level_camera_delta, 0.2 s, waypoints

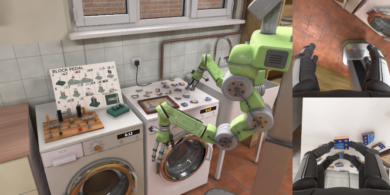R 345 699 1640, -34 92 19, -50 -1 -87, 34, tips 18 -24 147, 18 26 147, -18 13 144, -18 -13 144. L 84 792 966, 0 100 0, 55 0 83, 126, tips 18 74 147, 18 -74 147, -18 -74 147, -18 74 147. Base. Camera 1603, 0 43 90, 100 1 0

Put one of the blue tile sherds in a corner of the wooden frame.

R448494458498514500485t500508498i500487497m500502500r500498500 L500500500500500500500 B500500500
